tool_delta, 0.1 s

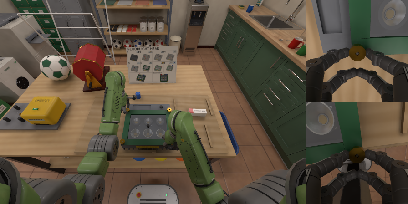R 101 656 228, 0 100 0, 99 0 -12, 22, tips 18 -19 147, 18 19 147, -18 6 142, -18 -7 142. L -182 657 456, 0 100 0, -7 0 -100, 22, tips 18 19 147, 18 -19 146, -18 -6 142, -18 7 142. Base. Head 0 52. Camera 777, 0 79 62, 100 0 0

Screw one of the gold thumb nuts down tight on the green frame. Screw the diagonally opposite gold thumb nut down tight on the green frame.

R503491500500500561485t500512495i500484494m500497499r500504498 L503491499500500561485t500486494i500519492m500505498r500495498 B500500500
